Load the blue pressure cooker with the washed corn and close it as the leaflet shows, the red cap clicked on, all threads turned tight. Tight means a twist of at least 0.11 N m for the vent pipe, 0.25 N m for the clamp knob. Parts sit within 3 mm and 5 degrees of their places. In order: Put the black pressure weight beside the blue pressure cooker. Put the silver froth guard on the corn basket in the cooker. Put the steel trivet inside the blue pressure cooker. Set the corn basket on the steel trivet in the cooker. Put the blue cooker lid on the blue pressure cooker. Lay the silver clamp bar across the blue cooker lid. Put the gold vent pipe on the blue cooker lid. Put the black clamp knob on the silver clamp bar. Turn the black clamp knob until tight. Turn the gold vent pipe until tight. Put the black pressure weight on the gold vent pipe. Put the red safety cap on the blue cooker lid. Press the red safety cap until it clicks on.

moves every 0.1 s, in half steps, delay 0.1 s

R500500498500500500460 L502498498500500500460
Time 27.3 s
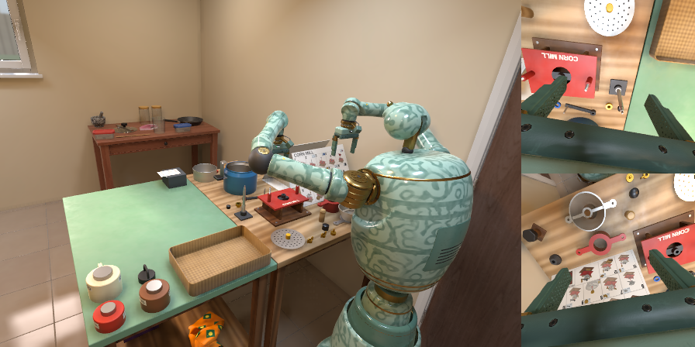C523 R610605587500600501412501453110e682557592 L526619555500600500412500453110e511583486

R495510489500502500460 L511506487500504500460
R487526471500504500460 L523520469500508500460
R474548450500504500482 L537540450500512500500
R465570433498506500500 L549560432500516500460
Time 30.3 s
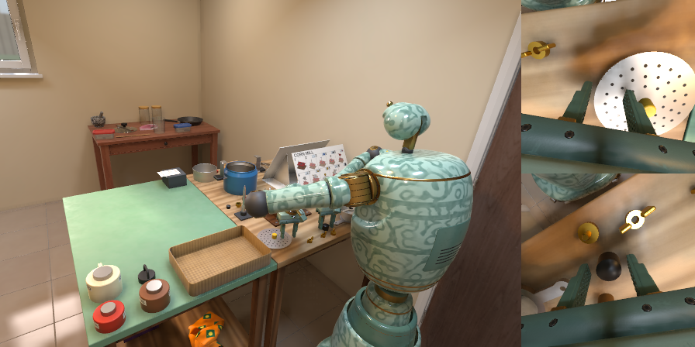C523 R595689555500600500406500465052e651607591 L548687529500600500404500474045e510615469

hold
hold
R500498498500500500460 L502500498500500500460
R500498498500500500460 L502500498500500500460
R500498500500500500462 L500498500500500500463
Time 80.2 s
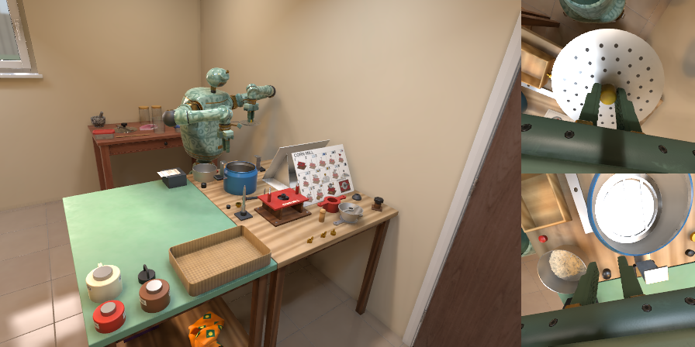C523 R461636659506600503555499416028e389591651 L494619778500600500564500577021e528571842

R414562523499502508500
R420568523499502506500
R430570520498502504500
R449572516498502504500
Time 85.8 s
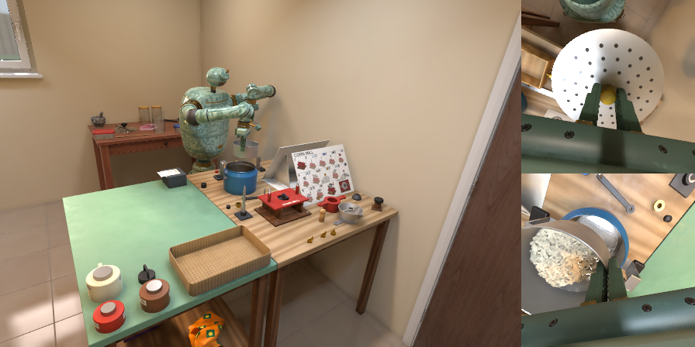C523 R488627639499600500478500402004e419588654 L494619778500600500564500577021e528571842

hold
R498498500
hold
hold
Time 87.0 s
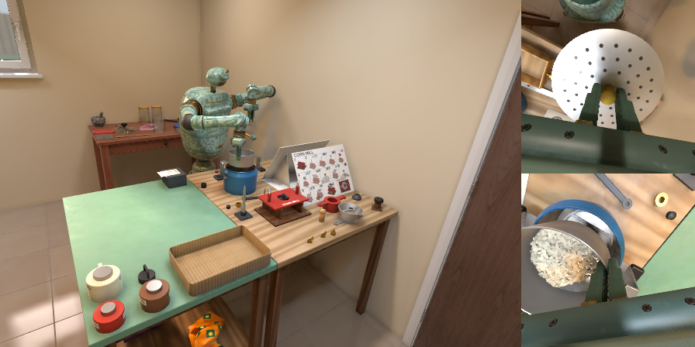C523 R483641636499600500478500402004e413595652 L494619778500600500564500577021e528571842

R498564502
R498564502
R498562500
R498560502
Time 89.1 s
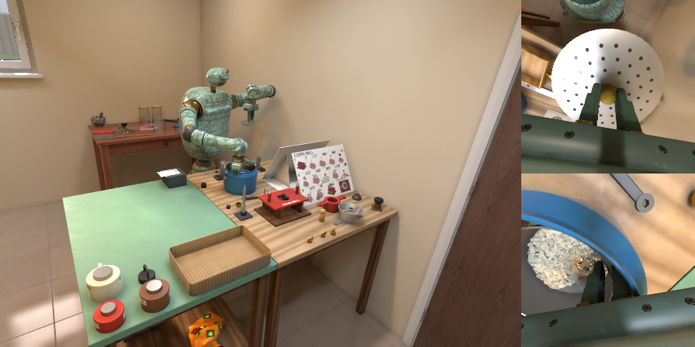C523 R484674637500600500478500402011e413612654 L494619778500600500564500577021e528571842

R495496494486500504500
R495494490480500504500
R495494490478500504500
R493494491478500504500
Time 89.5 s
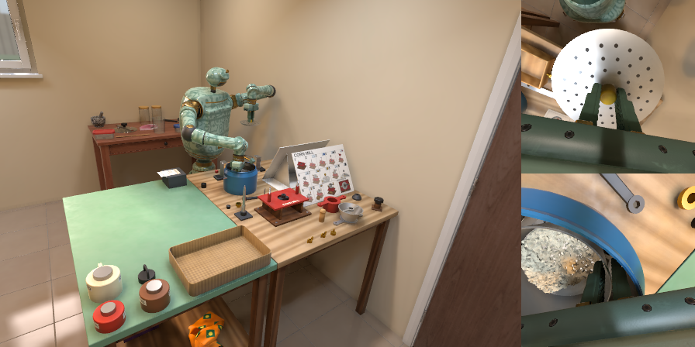C523 R483673635497599488479488403011e413611654 L494619778500600500564500577021e528571842

R493494493480500504500
R495494494486500504500
R498496498492500503500
hold
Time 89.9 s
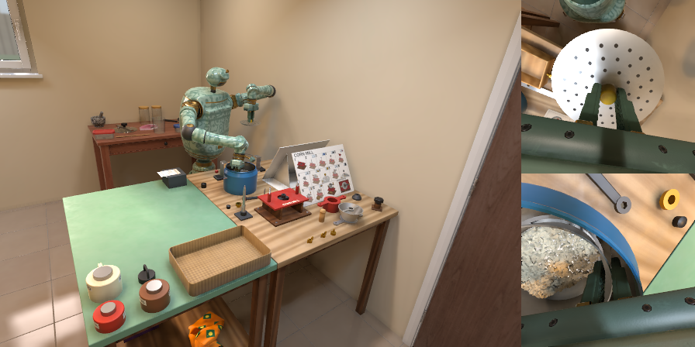C523 R482673634495597476479476405011e413610653 L494619778500600500564500577021e528571842

R500496502
R500490502
R501480506
R501468508
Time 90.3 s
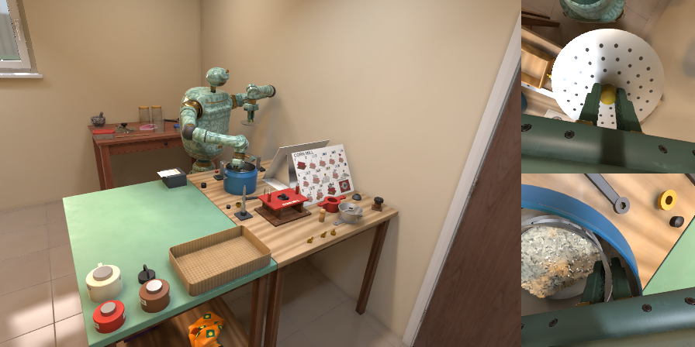C523 R482671634494597475479474406011e413609653 L494619778500600500564500577021e528571842

R501456512
R502448518
R505442524
R505438528504500500500
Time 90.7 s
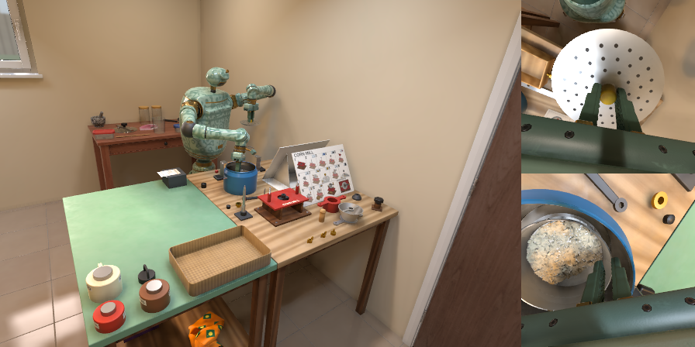C523 R482663636494597475479474406011e413605653 L494619778500600500564500577021e528571842

R505440532512500499500
R506448536520500496500
R506456538526500495500
R506458538530500495500
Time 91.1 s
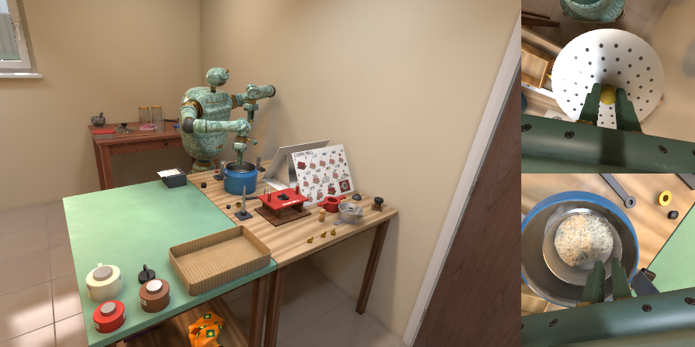C523 R484649644497599485479485403011e413599652 L494619778500600500564500577021e528571842

R505454530524500495500
R504448516514500496500
R501458506
R500480502
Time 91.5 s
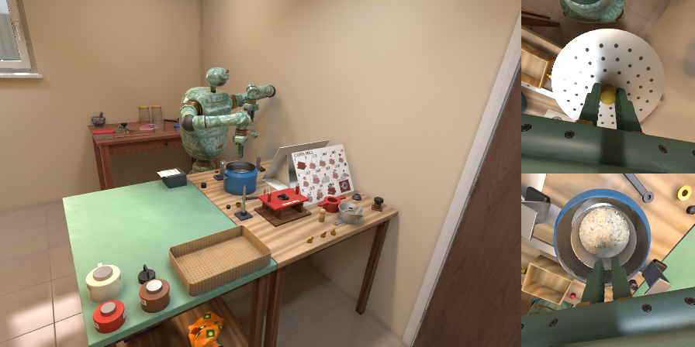C523 R485639649500600500479500402011e413596652 L494619778500600500564500577021e528571842

hold
R498500500
hold
R504500504500492500489
R519506510500476500500
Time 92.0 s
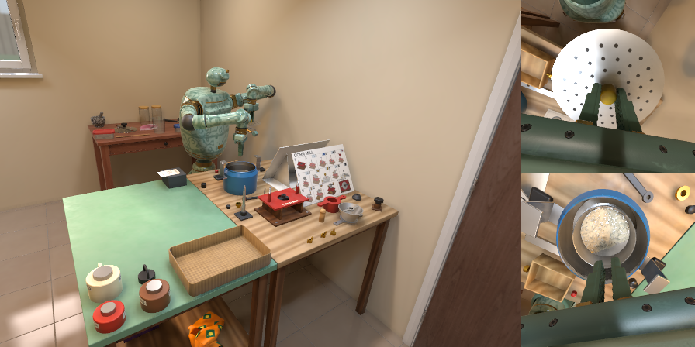C523 R485637650500600500479500402011e413595652 L494619778500600500564500577021e528571842

R532512517500458500500
R542516520500446500500
R538526516500452500500
R523544510500474498500
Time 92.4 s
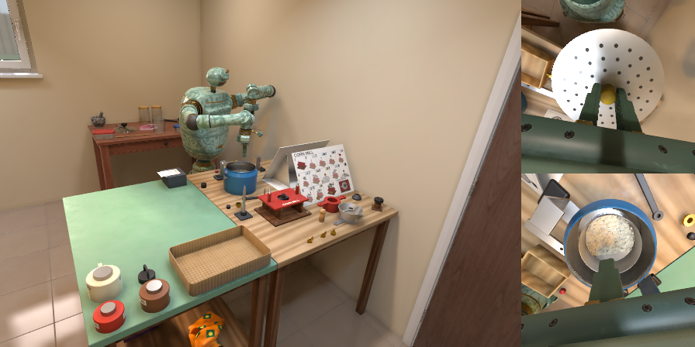C523 R492640653499600500507500400000e420595654 L494619778500600500564500577021e528571842

R511558505500490498500e506538501
R508562503
R508564503
R506562503
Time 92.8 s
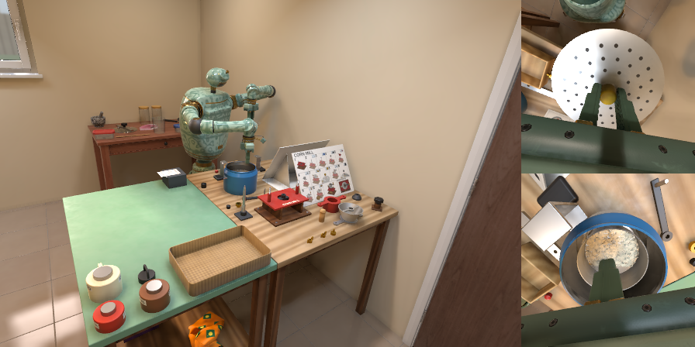C523 R496652654500600500520500402000e423601655 L493619778500600500564500577021e528571842

R504564502
R506564501
R508554501
R508538503
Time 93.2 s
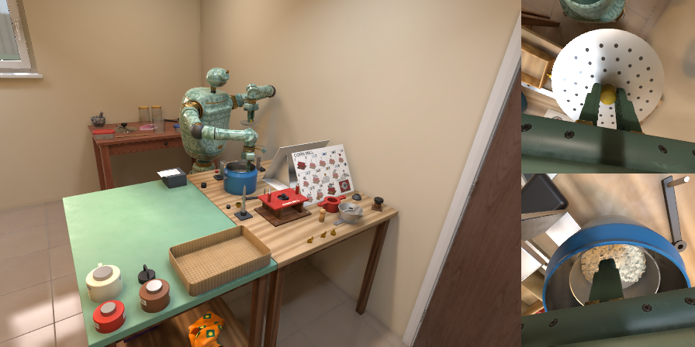C523 R497667654500600500520500402000e425609657 L494619778500600500564500577021e528571842

R508524503
R510510503
R508502503
R506500501
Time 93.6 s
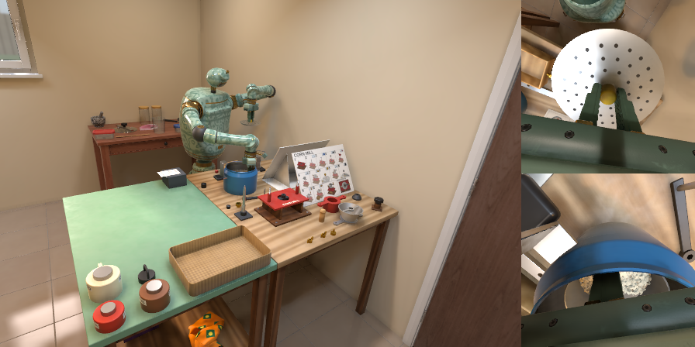C523 R500673655500600500520500402000e427612658 L494619778500600500564500577021e528571842

hold
hold
R496496500
R490494499
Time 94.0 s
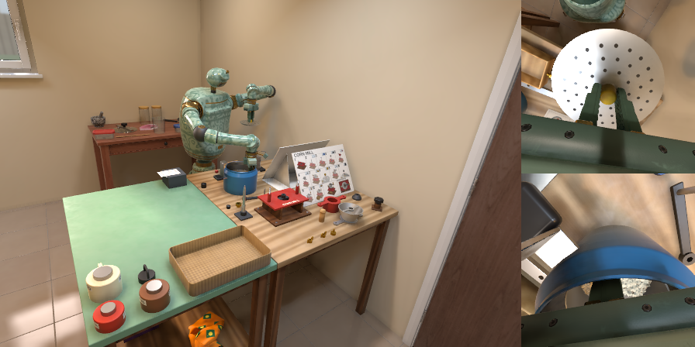C523 R500673655500600500520500402000e428612659 L494619778500600500564500577021e528571842

R484482498
R480462498
R479442496
R479428496
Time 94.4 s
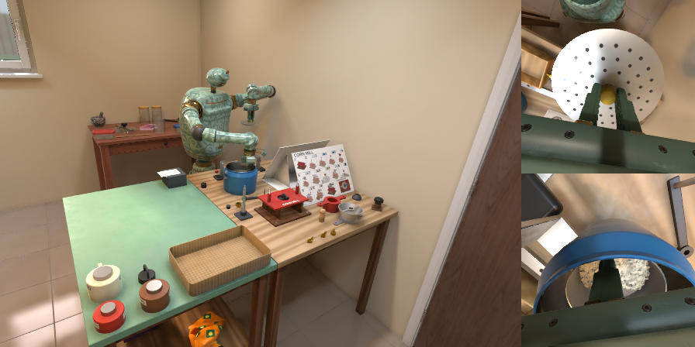C523 R498669654500600500520500402000e425610657 L494619778500600500564500577021e528571842

R475422497
R471420495
R469418493
R467418494
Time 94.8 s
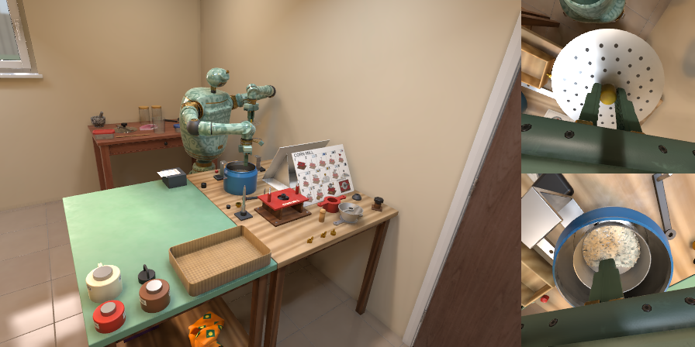C523 R492652653500600500520500402000e419601654 L494619778500600500564500577021e528571842

R471430495
R479452496
R488474497
R494490499
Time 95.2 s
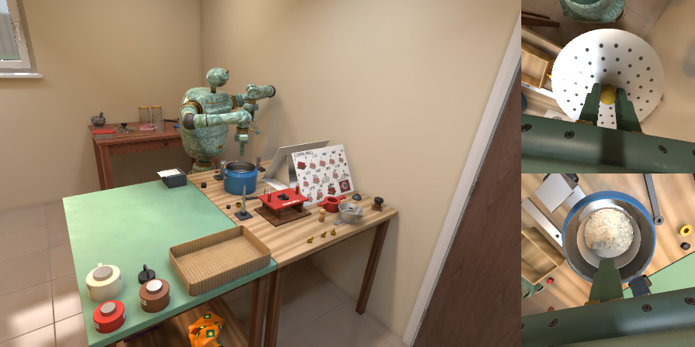C523 R486637652500600500520500402000e414594652 L494619778500600500564500577021e528571842

hold
hold
R531514509
R560532514
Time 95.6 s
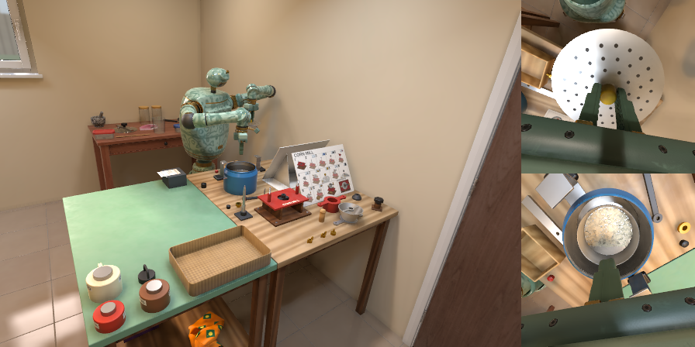C523 R486636652500600500520500402000e414593652 L494619778500600500564500577021e528571842

R549550511
R523560506
R508562501
R506564501e502540504
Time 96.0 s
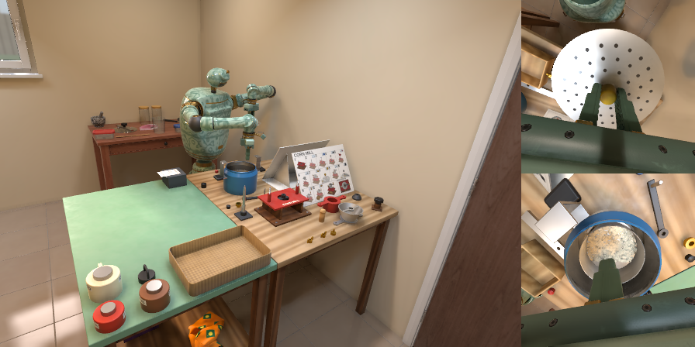C523 R495646654499600500520500402000e423598655 L494619778500600500564500577021e528571842

R508564503e505542506
R508564503
R506564503
R504560502
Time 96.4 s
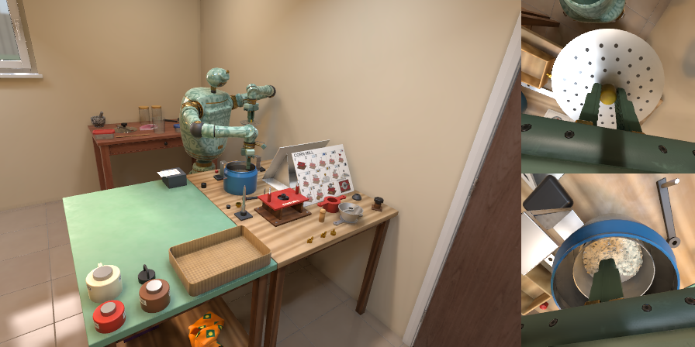C523 R497661654500600500520500402000e424606656 L494619778500600500564500577021e528571842

R506548501
R508532503
R510516503
R510506503
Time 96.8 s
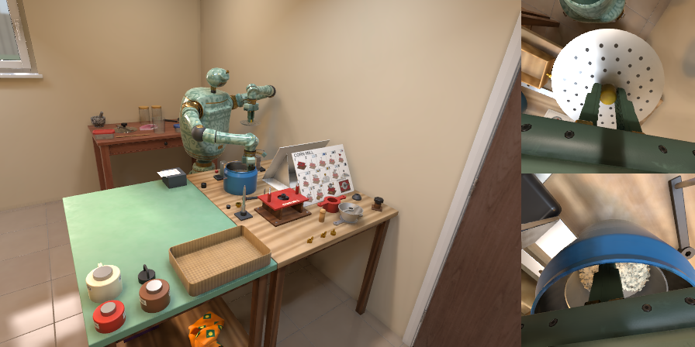C523 R498671654500600500520500402000e426611658 L494619778500600500564500577021e528571842

R508500503
R504500502
hold
R498498500
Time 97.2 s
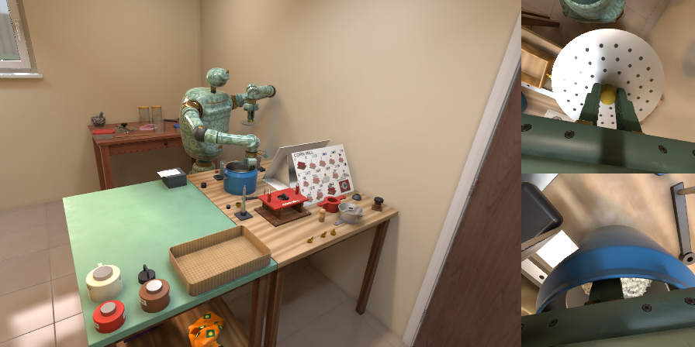C523 R501673655500600500520500402000e428612659 L494619778500600500564500577021e528571842

R494496499
R488490497
R482470498
R479450496
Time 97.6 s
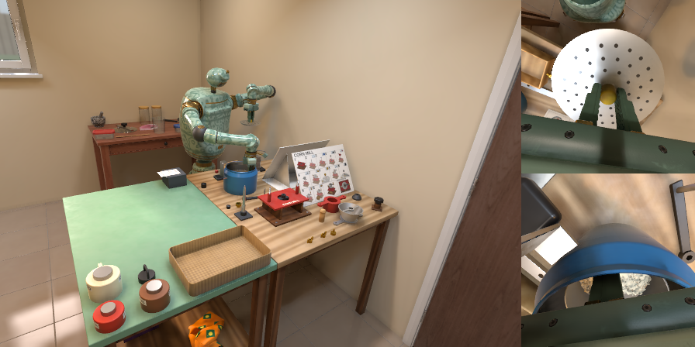C523 R499672655500600500520500402000e427612658 L494619778500600500564500577021e528571842

R477436496
R477426496
R475420495
R471416495
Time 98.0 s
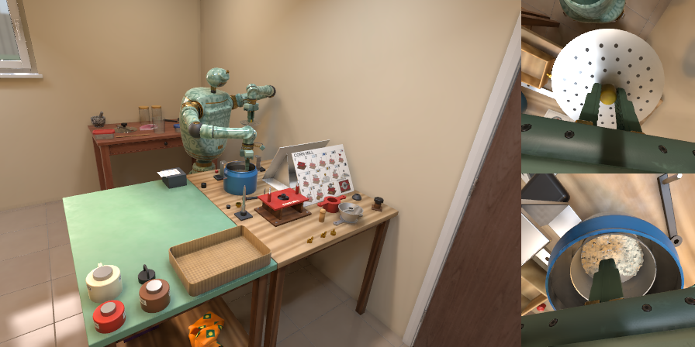C523 R495659654500600500520500402000e422605655 L494619778500600500564500577021e528571842

R467418496
R467422494
R473440495
R484462498
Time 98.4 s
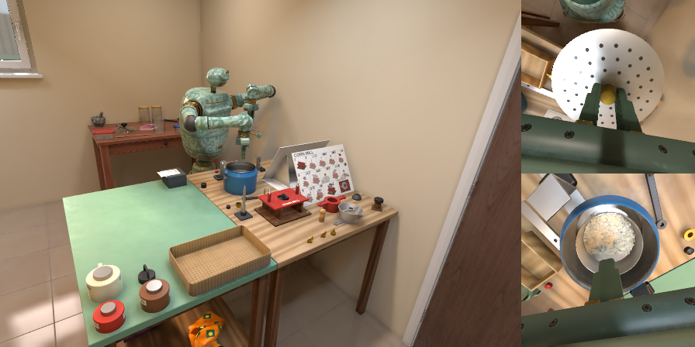C523 R488641652500600500520500402000e415596653 L494619778500600500564500577021e528571842

R492484499
R498496500
R500498500
hold
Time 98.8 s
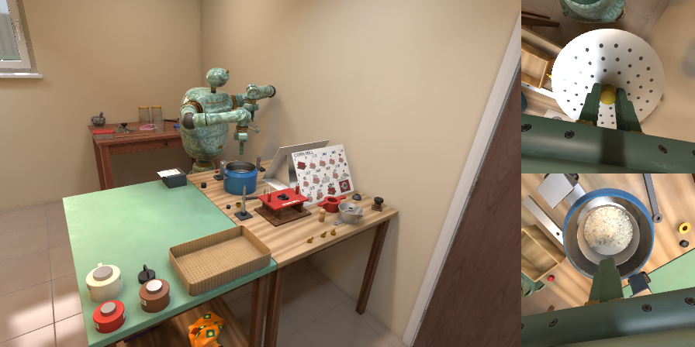C523 R486636652500600500520500402000e414593652 L494619778500600500564500577021e528571842

R498496500
R498482502
R498464504500498502500
R499458506
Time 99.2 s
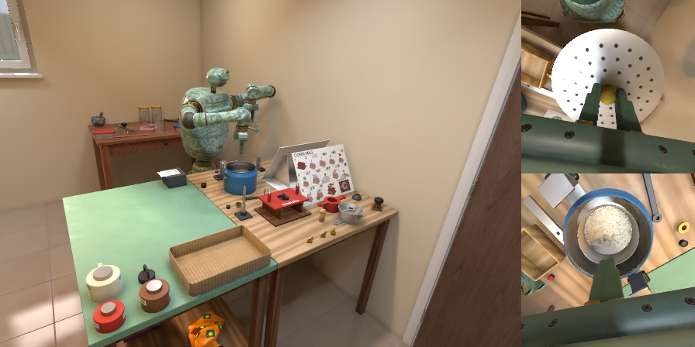C523 R486634652500600500520500402000e414592652 L494619778500600500564500577021e528571842

R500462504
R500476500
hold
hold
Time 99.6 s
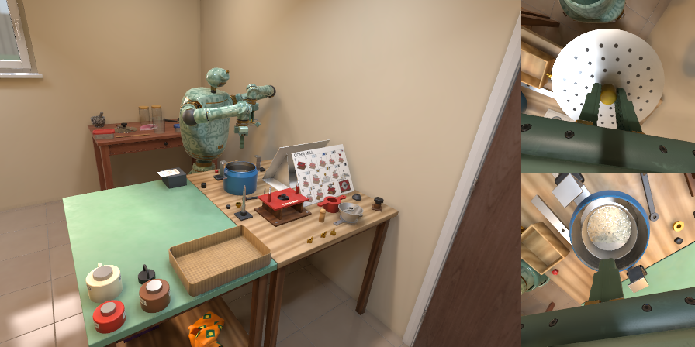C523 R486627653499600500521500402000e415588653 L494619778500600500564500577021e528571842

hold
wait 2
B501499494
B502497483
B504494470
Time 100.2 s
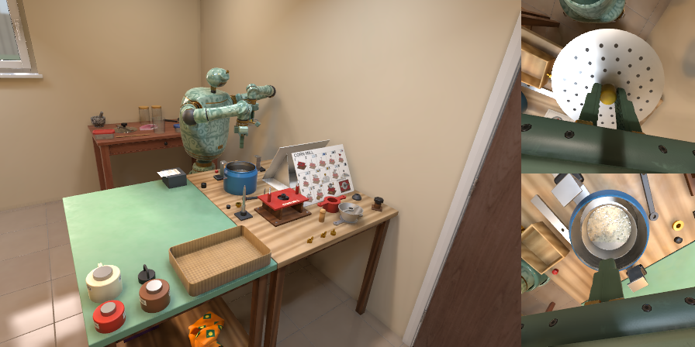C523 R485627652499600500520500402000e414588653 L494619778500600500564500577021e528571841

B505492459
B506490449
B507488441
B508487434
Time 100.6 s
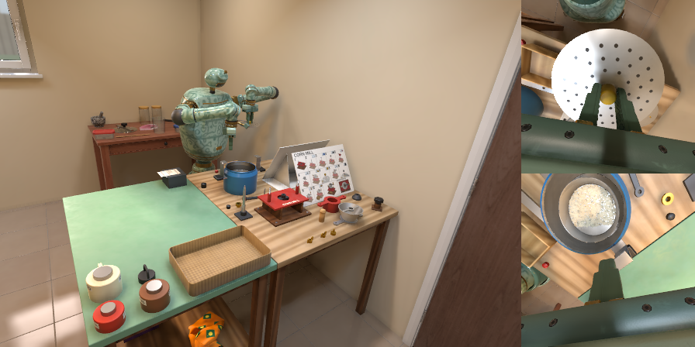C523 R468627640499600500508500400000e398588649 L492619763500600500573500568021e533571822

B508486429
B509485426
B509485424
B509485425
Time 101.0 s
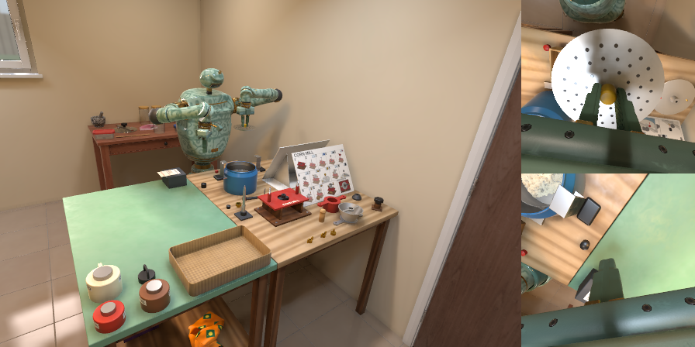C523 R434627623499600500487500401000e368588647 L483619739500600500586500551021e537571788

B508485428
B508486434
B507488441
B506490449
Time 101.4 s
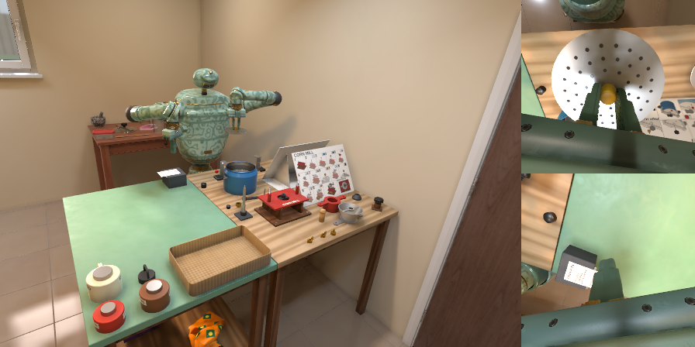C523 R396627614500600501465500406000e337588652 L470619716500600500595500531021e533571752

B505492458
B504494469
B503496481
hold
